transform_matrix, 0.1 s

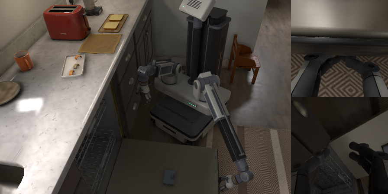R 448 -106 528, 10 -3 -99, -5 100 -3, 39, tips 0 -28 145, 12 27 146, -12 27 146. L 451 551 90, 33 -56 -76, -86 -51 0, 0, tips 0 7 143, 12 -4 146, -12 -4 147. Camera 1281 789 1682, -51 -53 -68, -67 74 -7
right matrix: -0.993 -0.053 0.105 0.448 -0.056 0.998 -0.027 -0.106 -0.103 -0.032 -0.994 0.528; gripper: 0.039; thumb: 0.000 -0.028 0.145; index: 0.012 0.027 0.146; middle: -0.012 0.027 0.146
left matrix: 0.389 -0.861 0.328 0.451 -0.657 -0.509 -0.557 0.551 0.646 0.001 -0.763 0.090; gripper: 0.000; thumb: 0.000 0.007 0.143; index: 0.012 -0.004 0.146; middle: -0.012 -0.004 0.147

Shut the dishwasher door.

right thumb: 0.000 -0.029 0.145; index: 0.012 0.028 0.146; middle: -0.012 0.028 0.146
left matrix: 0.388 -0.861 0.330 0.455 -0.651 -0.509 -0.563 0.545 0.652 0.004 -0.758 0.120; thumb: 0.000 -0.003 0.138; index: 0.012 0.004 0.142; middle: -0.012 0.004 0.142
